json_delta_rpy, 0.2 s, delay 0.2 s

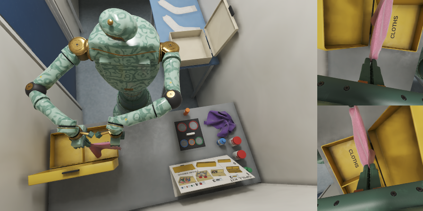R 532 -193 263, 24 22 -95, 97 6 25, 3. L 523 -44 260, 26 -12 -96, -97 -6 -25, 4. Base. Camera 704 124 1304, -37 6 -93, 0 100 7

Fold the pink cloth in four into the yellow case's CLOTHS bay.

{"right": {"position": {"x": 13.3, "y": -18.0, "z": -10.5}, "rotation": {"roll": -0.3, "pitch": -0.3, "yaw": 1.7}, "grip": 0.05}, "left": {"position": {"x": 8.9, "y": -18.4, "z": -10.0}, "rotation": {"roll": -0.4, "pitch": -0.3, "yaw": 2.1}, "grip": 0.04}}
